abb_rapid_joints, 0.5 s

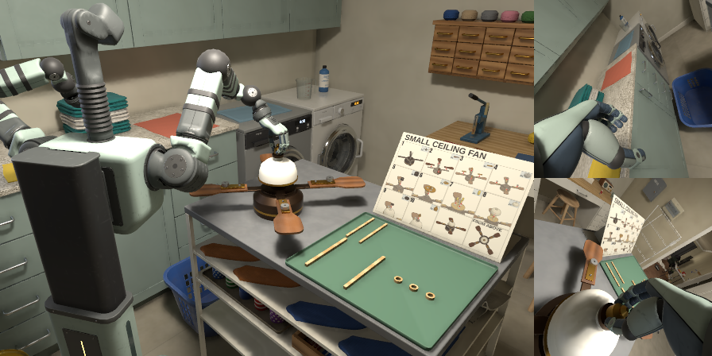R joints 146 5 9 91 71 -43 54, 474 -360 232, 1 0 -100, -27 -96 0, 19, tips 15 22 105, 18 54 106, 3 53 106, -10 48 102. L joints 170 62 44 123 79 -9 -28, 428 331 282, 0 0 -100, -99 -17 0, 48, tips 13 -9 104, 17 -70 106, 4 -70 105, -10 -71 103. Torso joints 727. Base. Camera -763 -668 712, 87 25 -42, 27 -96 -1
T_ROB_R: MoveAbsJ [145.7,4.8,9.3,91.4,71.3,-43.4,54.4], vmax, fine, tool0;
T_ROB_R: g_MoveTo 19.2;
T_ROB_R: Set_thumb [14.8,22.0,104.6];
T_ROB_R: Set_index [18.4,54.2,105.6];
T_ROB_R: Set_middle [2.9,53.3,105.9];
T_ROB_R: Set_ring [-10.4,47.6,102.3];
T_ROB_L: MoveAbsJ [170.2,62.0,43.6,123.2,78.8,-8.7,-28.2], vmax, fine, tool0;
T_ROB_L: g_MoveTo 48.0;
T_ROB_L: Set_thumb [12.7,-9.1,104.3];
T_ROB_L: Set_index [17.3,-69.9,105.6];
T_ROB_L: Set_middle [3.5,-69.5,105.2];
T_ROB_L: Set_ring [-10.5,-70.6,102.6];
Set_torso [726.6];
Set_base [0.0,0.0,0.0];

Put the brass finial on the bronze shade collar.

T_ROB_R: MoveAbsJ [145.7,4.7,9.6,91.6,71.5,-43.8,54.7], vmax, fine, tool0;
T_ROB_R: g_MoveTo 17.3;
T_ROB_R: Set_thumb [13.7,21.4,104.7];
T_ROB_R: Set_index [18.3,54.7,105.7];
T_ROB_R: Set_middle [3.1,53.8,105.8];
T_ROB_R: Set_ring [-10.7,48.4,102.3];
T_ROB_L: MoveAbsJ [170.4,62.2,43.6,123.3,78.9,-8.7,-28.3], vmax, fine, tool0;
T_ROB_L: g_MoveTo 48.2;
T_ROB_L: Set_thumb [12.6,-8.8,104.1];
T_ROB_L: Set_index [17.9,-70.3,104.8];
T_ROB_L: Set_middle [3.3,-70.0,105.7];
T_ROB_L: Set_ring [-10.4,-70.7,102.6];
Set_base [0.1,-0.1,0.0];
